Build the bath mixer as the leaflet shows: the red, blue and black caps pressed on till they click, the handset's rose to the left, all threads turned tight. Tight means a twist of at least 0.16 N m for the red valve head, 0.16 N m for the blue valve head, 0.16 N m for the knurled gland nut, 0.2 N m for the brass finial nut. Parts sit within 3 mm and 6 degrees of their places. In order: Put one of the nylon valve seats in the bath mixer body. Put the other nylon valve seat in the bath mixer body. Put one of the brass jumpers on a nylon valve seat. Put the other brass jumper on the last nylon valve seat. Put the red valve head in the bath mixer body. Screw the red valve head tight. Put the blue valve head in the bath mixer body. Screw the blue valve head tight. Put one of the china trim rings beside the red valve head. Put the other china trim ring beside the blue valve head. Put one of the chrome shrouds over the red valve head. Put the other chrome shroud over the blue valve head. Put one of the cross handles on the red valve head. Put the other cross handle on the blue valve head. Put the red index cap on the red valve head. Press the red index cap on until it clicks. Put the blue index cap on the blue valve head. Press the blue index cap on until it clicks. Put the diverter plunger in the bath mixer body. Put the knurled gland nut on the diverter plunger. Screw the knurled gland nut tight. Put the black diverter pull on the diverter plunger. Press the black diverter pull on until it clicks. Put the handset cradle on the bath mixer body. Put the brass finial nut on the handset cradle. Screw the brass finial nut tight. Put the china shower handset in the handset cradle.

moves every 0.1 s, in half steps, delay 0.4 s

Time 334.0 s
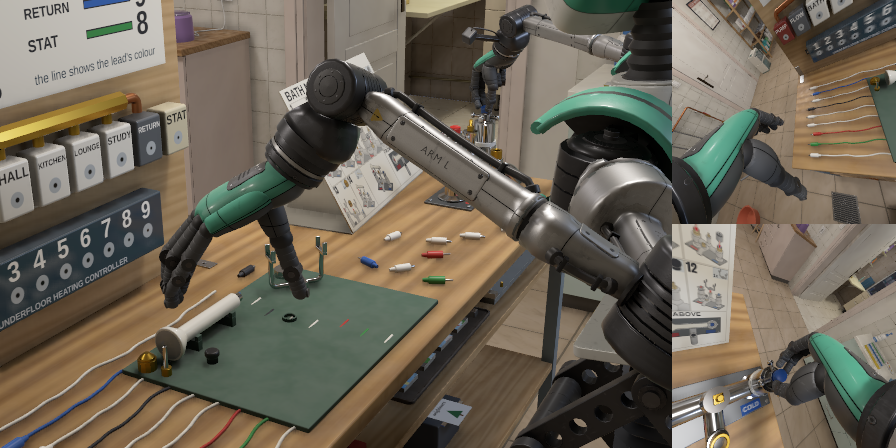C521 R580621737500600500471500596021t515529624i523564624m506565626r490543556l478542551e633580643 L474596448500600500600500498096t515512623i521394624m504394625r487393622l472396602e563579401

Rt500499500l501499503
R501492503l500500503
R503486503r500500502l500500502
R506482502i500501500r500500502
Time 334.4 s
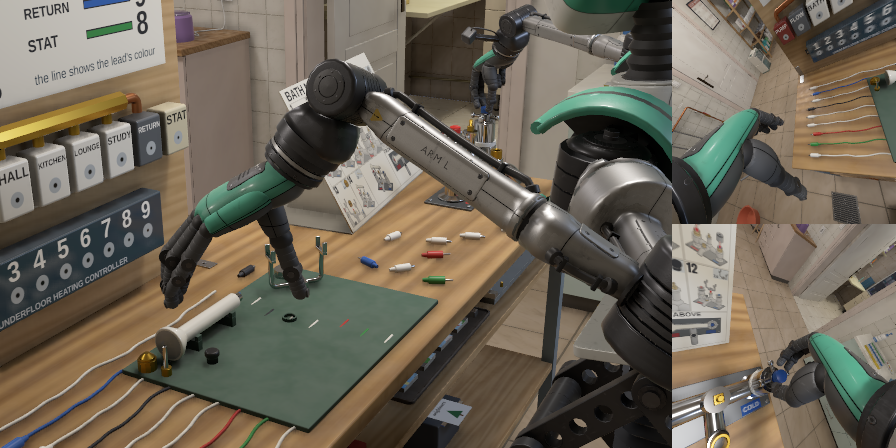C521 R580621737500600500471500596027t515526624i523568625m506568626r490540560l478540555e633580643 L474596448500600500600500498096t515512623i521394624m504394625r487393622l472396602e563579401

R509484499r500500502
R507490499r500500502l501500501
hold
hold
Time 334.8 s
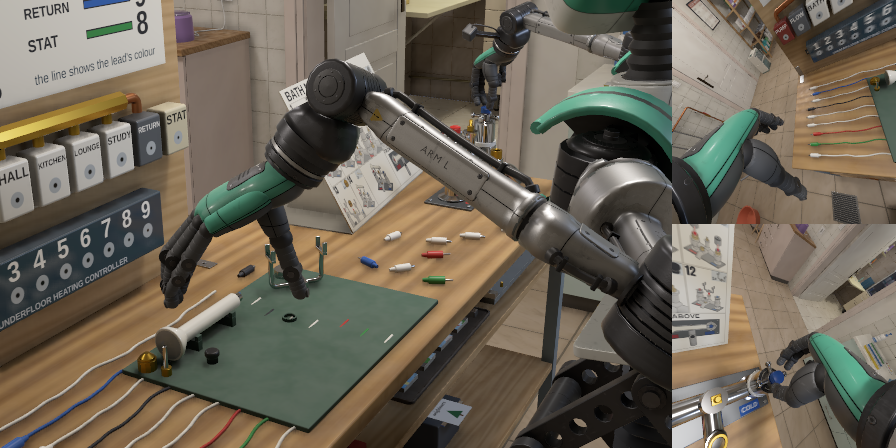C521 R581619737500600500471500596028t515525624i523568625m506569626r490540564l478540558e633580643 L474596448500600500600500498096t515512623i521394624m504394625r487393622l472396602e563579401

Rl500499501
Rt500503500i500497500m500497500
Rt500505500i500495500m500495500
Rt500505500i500495500m500495500
Rt500505500i500495500m500494500
Rt500504500i500495500m500494500
Rt500504500i500495500m500494500
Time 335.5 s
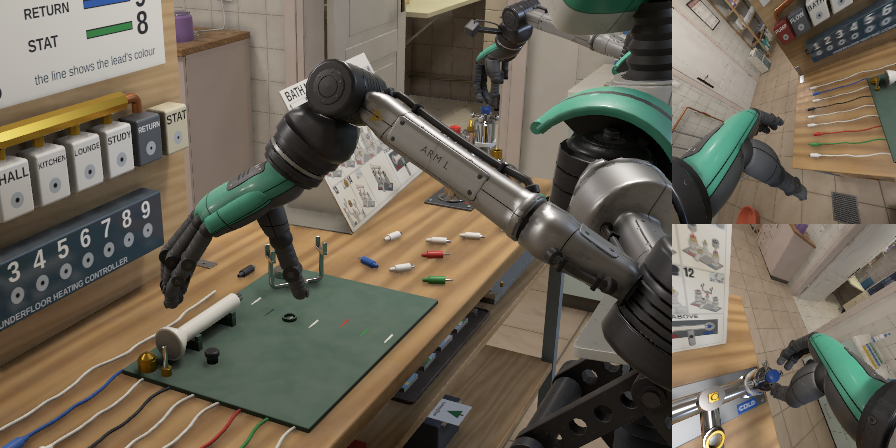C521 R582618737500600500471500596026t515526624i523567625m506567626r490540566l479539560e634580643 L474596448500600500600500498096t515512623i521394624m504394625r487393622l472396602e563579401

Rt500504500i500495500m500494500
Rt500504500i500495500m500494500
Rt500505500i500494500m500494500
Rt500505500i500494500
